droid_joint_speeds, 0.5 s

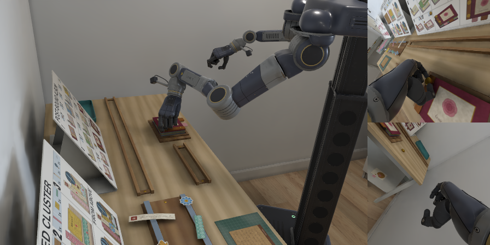R joints 105 75 -101 110 82 -33 -36, 437 -396 141, 33 -17 -93, 83 53 20, 20, tips 16 23 106, 17 72 107, 6 44 74, -10 40 66, -21 39 59. L joints 7 54 -65 59 17 -112 124, 546 146 33, 0 0 -100, -8 -100 0, 8, tips 18 -31 106, 18 -64 107, 7 -44 71, -10 -40 64, -21 -39 57. Torso joints 590. Base. Camera 235 1258 639, 19 -88 -44, -97 -23 4

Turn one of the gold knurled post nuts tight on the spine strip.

[0.00, 0.00, 0.00, -0.01, 0.00, 0.00, 0.00, 0.80, 0.000, 0.000, 0.000, 0.000, 0.000, 0.000, 0.000, 0.000, 0.000, 0.000, 0.000, 0.000, 0.000, 0.000, 0.000, 0.90, -0.05, -0.73, 0.90, -0.02, 1.00, -1.47, 1.00, 0.000, -0.004, -0.001, 0.000, 0.004, -0.001, 0.000, 0.000, -0.010, 0.000, 0.001, -0.008, 0.000, -0.002, -0.008, 0.000, 0.000, 0.000, 0.000]
